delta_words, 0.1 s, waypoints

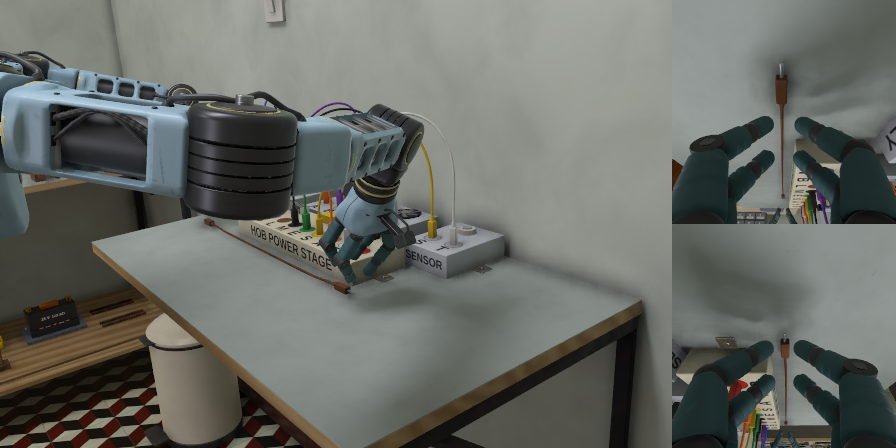R 2 345 882, -26 90 36, -82 0 -58, 17, tips 18 -17 131, 19 17 131, -19 17 131, -19 -17 131. L -278 347 1277, 25 90 -36, 82 1 58, 18, tips 18 17 131, 19 -17 131, -19 -17 131, -19 17 131. Base. Camera 1199, -2 30 95, 100 7 0

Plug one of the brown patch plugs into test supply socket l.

R down 1 tipaway 0 open 1t500500500i500501500m500500500r500500500 L down 3 tipaway 0 open 1t500500501i500500500m500500500r500500500 B500500500
